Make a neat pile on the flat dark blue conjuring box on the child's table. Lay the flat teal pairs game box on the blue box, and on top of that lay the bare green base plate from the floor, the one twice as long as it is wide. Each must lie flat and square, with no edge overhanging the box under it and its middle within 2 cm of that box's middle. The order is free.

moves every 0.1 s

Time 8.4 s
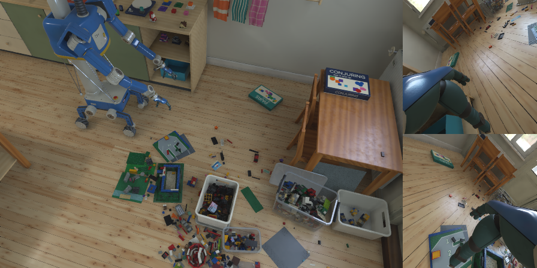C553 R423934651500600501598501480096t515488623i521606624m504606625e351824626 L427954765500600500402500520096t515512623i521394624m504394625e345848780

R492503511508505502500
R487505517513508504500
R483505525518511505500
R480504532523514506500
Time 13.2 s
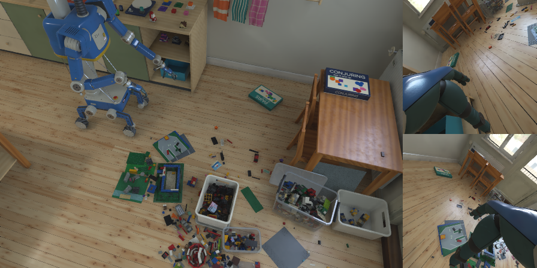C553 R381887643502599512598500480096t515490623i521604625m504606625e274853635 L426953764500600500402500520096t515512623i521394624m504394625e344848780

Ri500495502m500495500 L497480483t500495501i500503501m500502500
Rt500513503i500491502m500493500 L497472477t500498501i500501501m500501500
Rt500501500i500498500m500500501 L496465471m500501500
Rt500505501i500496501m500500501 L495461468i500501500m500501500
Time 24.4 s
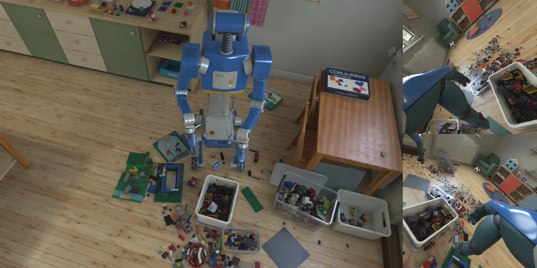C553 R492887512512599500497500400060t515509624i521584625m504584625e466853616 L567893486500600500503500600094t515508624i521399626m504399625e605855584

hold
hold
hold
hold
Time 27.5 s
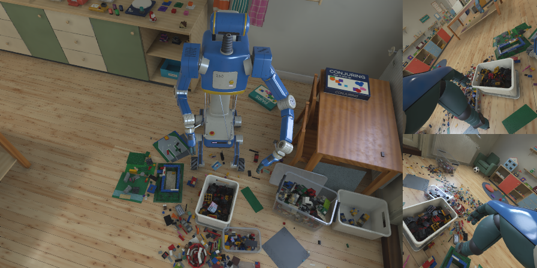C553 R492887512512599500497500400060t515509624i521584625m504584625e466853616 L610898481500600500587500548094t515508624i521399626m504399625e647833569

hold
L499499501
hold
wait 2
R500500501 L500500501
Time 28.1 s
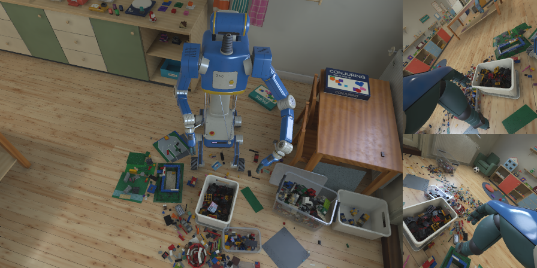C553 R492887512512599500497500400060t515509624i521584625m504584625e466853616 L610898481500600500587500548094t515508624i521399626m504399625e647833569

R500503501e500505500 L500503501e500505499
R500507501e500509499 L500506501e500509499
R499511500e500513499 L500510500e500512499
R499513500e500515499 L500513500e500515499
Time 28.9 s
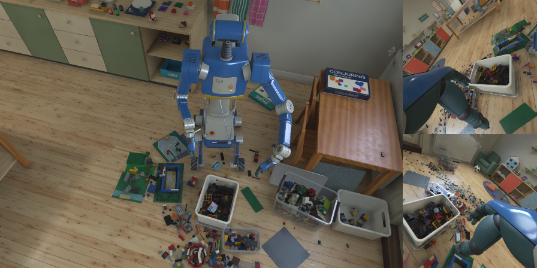C553 R492901512512599500497500400060t515509624i521584625m504584625e466864616 L610911482500600500588500548094t515508624i521399626m504399625e647844569

R500523500e500521500 L500523500e498522499
R500519500e500521500 L499519500e500521499
R500519501e500521500 L500519500e500520499
R500520501e500521500 L500520501e500521499
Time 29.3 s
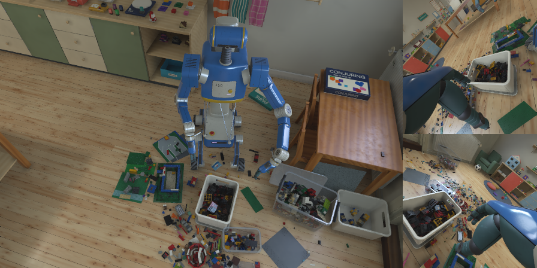C553 R492910512512599500497500400060t515509624i521584625m504584625e466873616 L610921481500600500587500548094t515508624i521399626m504399625e647853569

R500520500e500521500 L500519501e499521499
R500518500e500521499 L500518501e500520499
R500519500e500521500 L500518500e500520499
R500519501e500521500 L499518500e500521499
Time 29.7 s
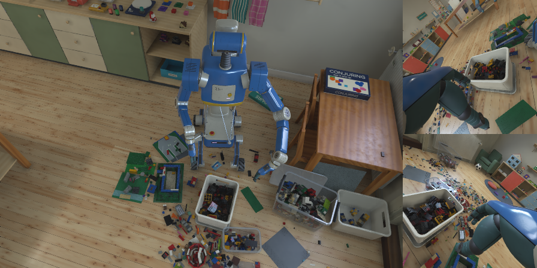C553 R492919512512599500497500400060t515509624i521584625m504584625e466882616 L610930481500600500587500548094t515508624i521399626m504399625e647862569

R500520501e500521500 L499519501e499521499
R499519501e500521500 L500519501e500521499
R499520500e500521500 L500521501e499521499
R500520500e500521499 L500520500e499521499
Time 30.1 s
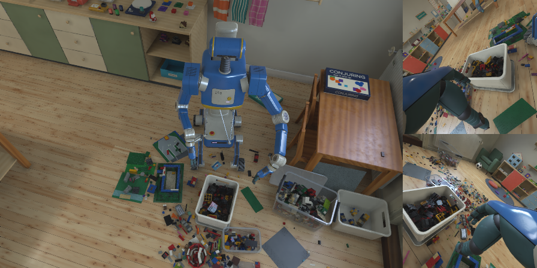C553 R492927512512599500497500400060t515509624i521584625m504584625e466891616 L610938482500600500587500548094t515508624i521399626m504399625e647871569

R500520500e500521499 L499519500e499521499
R500518501e500521500 L500517500e500520499
R500519501e500521500 L500518501e500521499
R500519500e500521500 L500519501e500521500
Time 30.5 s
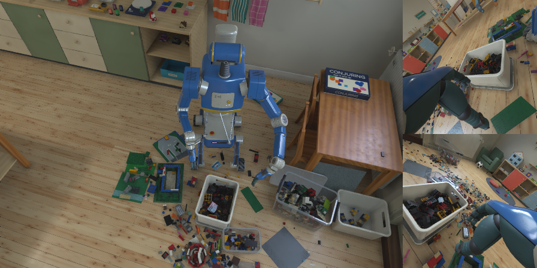C553 R492937512512599500497500400060t515509624i521584625m504584625e466900616 L610948482500600500588500548094t515508624i521399626m504399625e647880569

R499519500e500521499 L500519501e500520499
R499518500e500521499 L500518500e500520499
R500520501e500521500 L500519500e499521499
R500520501e500521500 L499520500e499522499
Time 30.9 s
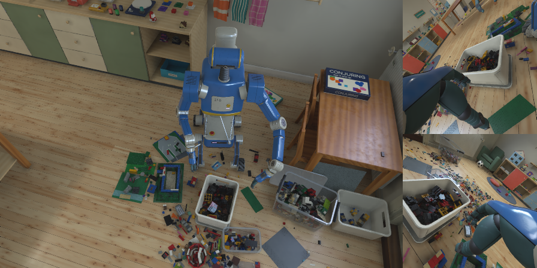C553 R492946512512599500497500400060t515509624i521584625m504584625e466909616 L610957482500600500588500548094t515508624i521399626m504399625e647889569

R500519500e500521500 L500519501e500521499
R500520500e500521499 L500520500e500521499
R500520500e500521500 L500519500e500521499
R500520501e500521500 L499519500e499521499
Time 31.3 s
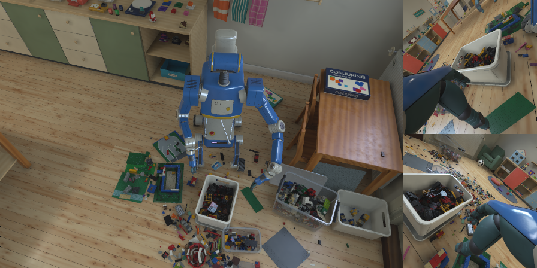C553 R492955512512599500497500400060t515509624i521584625m504584625e466918616 L610966481500600500587500548094t515508624i521399626m504399625e647898569

R499519501e500521500 L500518501e500521500
R500519500e500521500 L500519501e500521500
R500519500e500521499 L500519500e500521499
R500519500e500521499 L500519500e500521499
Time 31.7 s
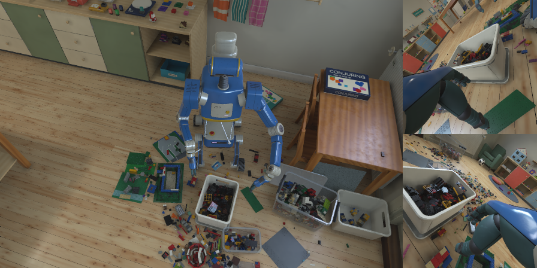C553 R492963512512599500497500400060t515509624i521584625m504584625e466927616 L610974482500600500587500548094t515508624i521399626m504399625e647907569

R500521500e500521500 L500520500e500521499
R500521500e500521500 L500520501e499521499
R500519501e500520500 L500519501e500520500
R499519501e500520500 L500519500e500520499
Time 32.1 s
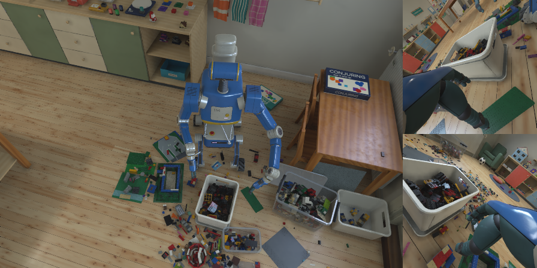C553 R492972512512599500497500400060t515509624i521584625m504584625e466936616 L610983482500600500587500548094t515508624i521399626m504399625e647916569

R499520500e500521500 L500519500e499521499
R500519500e500521499 L499518500e499521499
R500518500e500521499 L500518501e500520500
R500518500e500521499 L500518500e501520500
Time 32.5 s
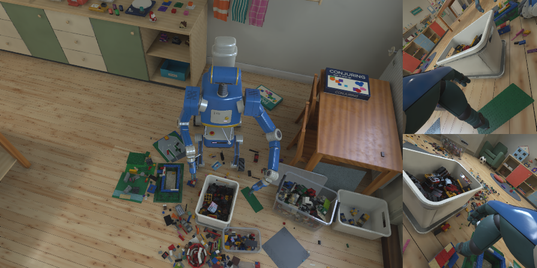C553 R492981512512599500497500400060t515509624i521584625m504584625e466945616 L610992482500600500587500548094t515508624i521399626m504399625e647925569

R500516500e499521499 L500516500e501520500
R500512500e499520499 L500512500e502518500
R500509500e500514499 L500508500e501513500
R500506501e500507500 L500505500e500507499
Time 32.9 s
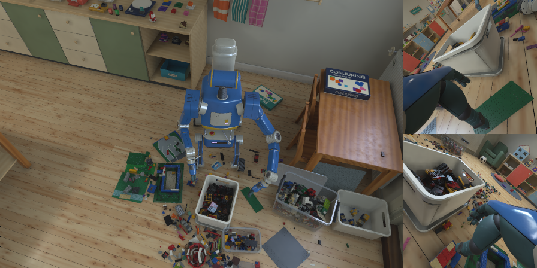C553 R492986512512599500497500400060t515509624i521584625m504584625e466952616 L610997482500600500587500548094t515508624i521399626m504399625e648932569

Re500503500 Le499503499
hold
hold
L499504501
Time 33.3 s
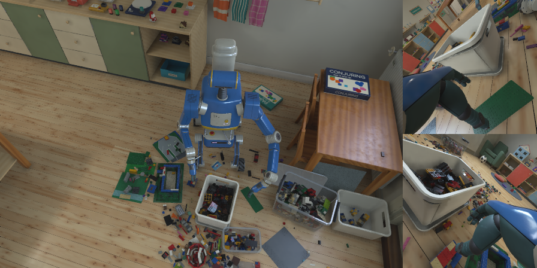C553 R492987512512599500497500400060t515509624i521584625m504584625e466953616 L610998482500600500587500548094t515508624i521399626m504399625e648933569

L499511501
L500520500500501500500
L500526500
L499533500
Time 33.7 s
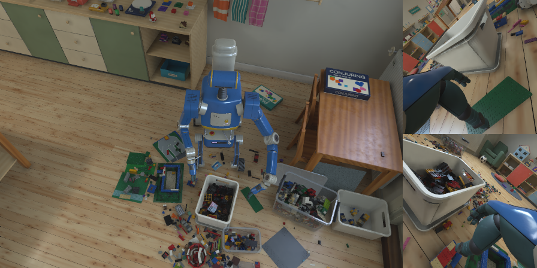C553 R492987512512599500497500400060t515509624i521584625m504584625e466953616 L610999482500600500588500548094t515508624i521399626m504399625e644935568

L499538500
L500536500
L500531500
L500523500
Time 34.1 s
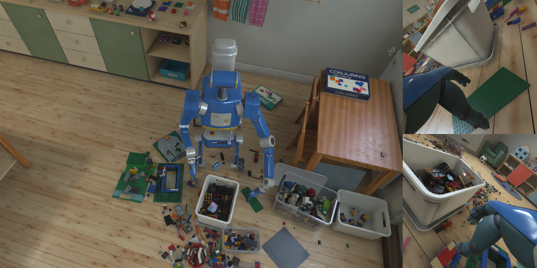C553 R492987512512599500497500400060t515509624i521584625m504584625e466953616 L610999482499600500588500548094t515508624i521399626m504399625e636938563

L500518500500500499500
L500512500
L499508500
L501505500
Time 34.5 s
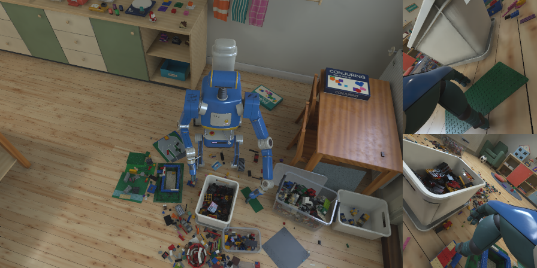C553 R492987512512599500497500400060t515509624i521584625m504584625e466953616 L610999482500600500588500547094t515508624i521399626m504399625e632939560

L500502500
hold
L500500500
hold
hold
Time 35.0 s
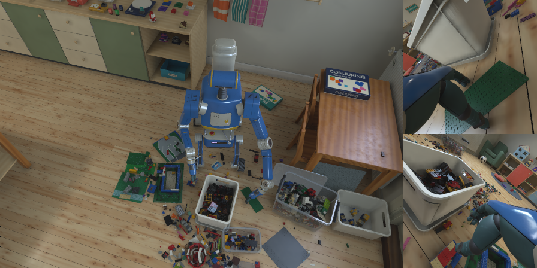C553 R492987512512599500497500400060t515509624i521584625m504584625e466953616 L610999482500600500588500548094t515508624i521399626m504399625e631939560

L500501500
L500503500
hold
Lm499499501
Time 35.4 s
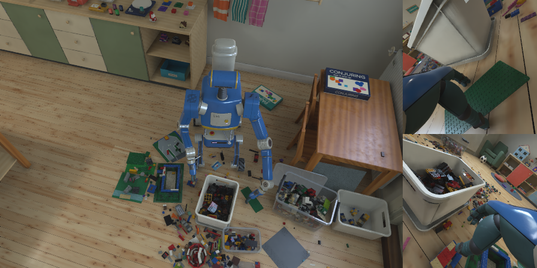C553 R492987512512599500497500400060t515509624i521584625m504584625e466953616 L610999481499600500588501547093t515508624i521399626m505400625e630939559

hold
Lm498498501
Lt500493501i500502500m499505501
hold
Lt500494500i500503499m499505500
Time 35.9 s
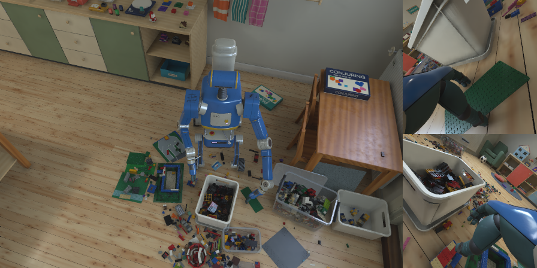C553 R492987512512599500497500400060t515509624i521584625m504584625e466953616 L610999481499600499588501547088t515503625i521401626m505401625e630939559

Lt500496500i500503499m499505500
Lt500495500i500504500
Lt500494500i500506500m500506500
Lt500494500i500506500m500501501
Lt500493500i500505500
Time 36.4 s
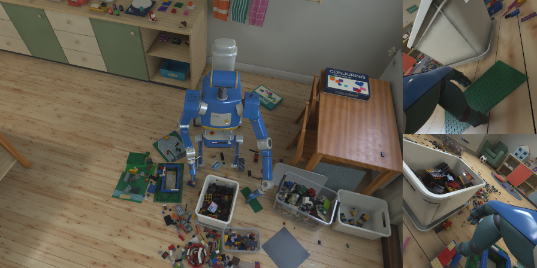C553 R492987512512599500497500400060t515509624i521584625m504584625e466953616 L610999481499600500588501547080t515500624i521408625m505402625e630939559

L501502502500500499500t500493500i500506500
Lt500494501i500504501m499504501
Lt500493501i500505501m499505501
Lt500492500m499506500
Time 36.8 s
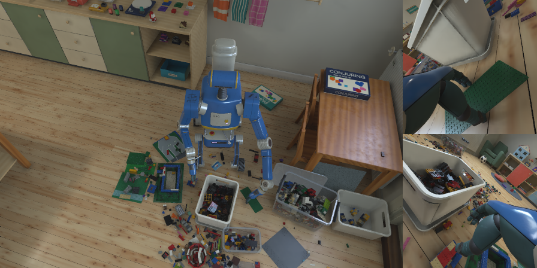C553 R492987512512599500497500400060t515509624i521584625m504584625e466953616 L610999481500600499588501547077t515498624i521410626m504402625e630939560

L501502502t500492500i500505500
L501501502
Li500506500m500501500
L501501501t501492500i500507500m501501500
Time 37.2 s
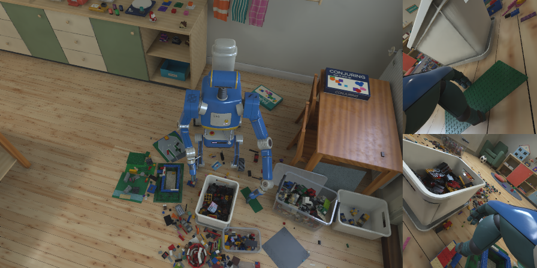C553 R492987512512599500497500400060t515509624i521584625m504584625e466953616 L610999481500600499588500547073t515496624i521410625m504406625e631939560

L501500501m500502500
Lt500491500
Lt500490500i500508500m500504500
Lt500490500i500508500m500505500
Lt500490500i500508500
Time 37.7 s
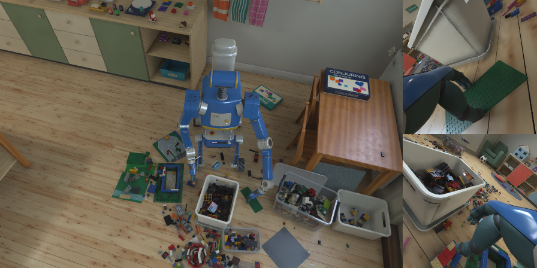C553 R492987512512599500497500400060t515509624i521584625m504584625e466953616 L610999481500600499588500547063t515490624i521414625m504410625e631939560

L500501502t500489500i500509500m500503500
Lt500488499m500503500
L500500501t501487499i500510500m500503500
hold
Lt501485498i500512499m500504500
hold
Lt501483498i500513499
Lt501481498m500505500
Lt501480498i500514499
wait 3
L500499501
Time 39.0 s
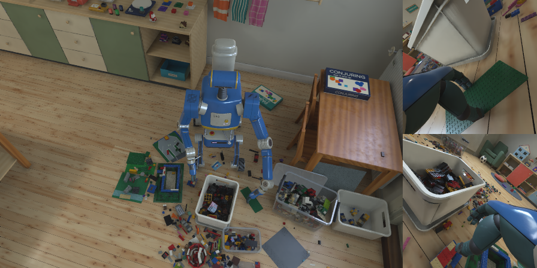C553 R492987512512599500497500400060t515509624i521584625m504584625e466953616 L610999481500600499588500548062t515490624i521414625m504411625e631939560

hold
hold
L500498501
hold
L500497500
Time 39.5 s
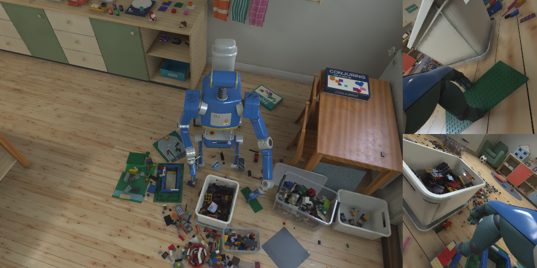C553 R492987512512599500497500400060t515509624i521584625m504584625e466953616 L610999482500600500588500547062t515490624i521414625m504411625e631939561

L500497500
L500496500
L500496500
L500495500
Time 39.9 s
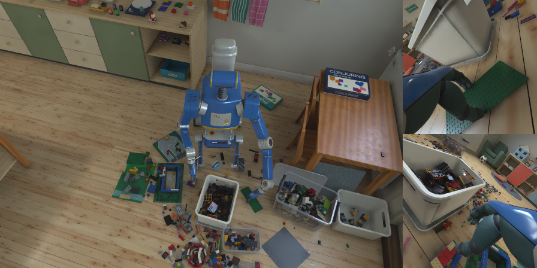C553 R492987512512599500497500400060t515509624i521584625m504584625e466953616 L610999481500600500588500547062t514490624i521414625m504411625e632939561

L501494500
L501491500
L500486500
L500480501
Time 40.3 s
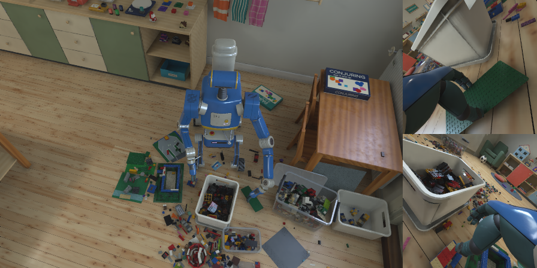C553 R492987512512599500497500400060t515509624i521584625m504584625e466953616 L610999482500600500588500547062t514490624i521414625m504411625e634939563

L500474502
L500468504
L499463506501500500500
L499461509501501500500
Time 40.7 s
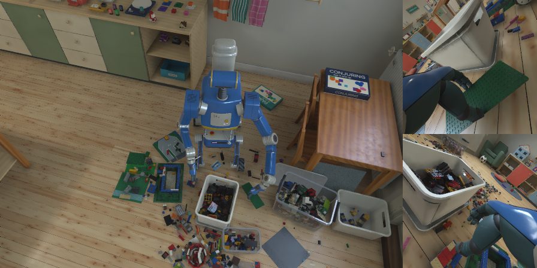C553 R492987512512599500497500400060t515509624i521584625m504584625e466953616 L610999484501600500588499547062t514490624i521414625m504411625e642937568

L499461512500502501500
L499464518500504501500
L498466522501505500500
L498470523501506500500e520488515
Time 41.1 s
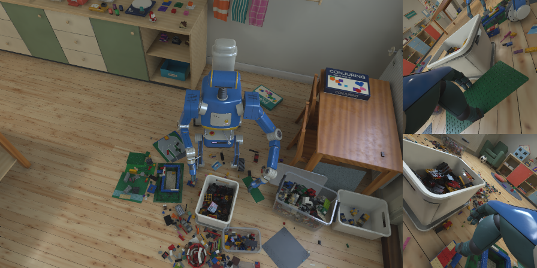C553 R492987512512599500497500400060t515509624i521584625m504584625e466953616 L609994491501600501591499542062t514490624i521414625m504411625e651933575

L498476522500506500500e517489514
L499484517500505500500
L499489511500503501500
L500494505
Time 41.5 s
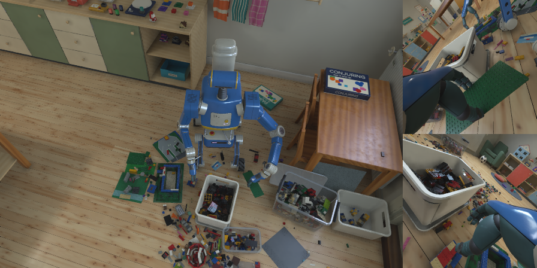C553 R492987512512599500497500400060t515509624i521584625m504584625e466953616 L609989498500600500593499537062t514490624i521414625m504411625e656929580

hold
hold
hold
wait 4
B497503499
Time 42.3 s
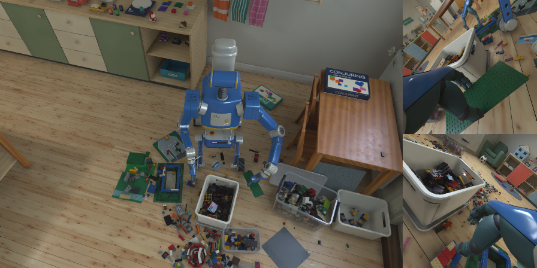C553 R492987512512599500497500400060t515509624i521584625m504584625e466953616 L609989498500600501593500537062t514490624i521414625m504411625e656929580

B487511496
R500498500 L500498500 B475521493
B468528491
B467528491
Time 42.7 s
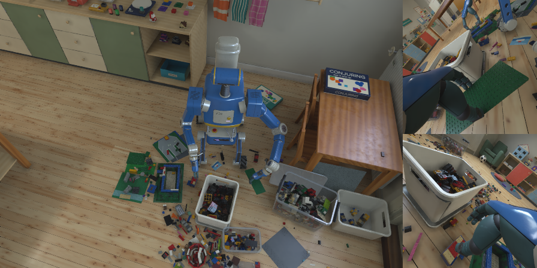C553 R498987522512599500495500400060t515509624i521584625m504584625e474953626 L615988505500600501594500535062t514490624i521414625m504411625e663929587

B474523493
B485512496
B493502499
B489498502
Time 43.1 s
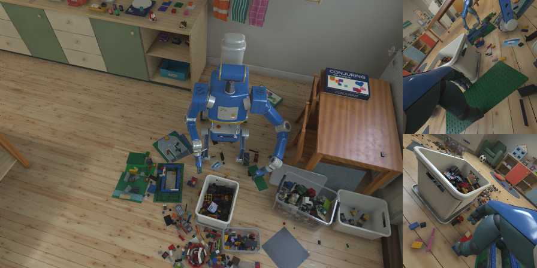C553 R504987530512599499494500400060t515509624i521584625m504584625e481953634 L620989512500600501594500534062t514490624i521414625m504411625e670929593

B477498503
B464498504
B454498505
B447497506
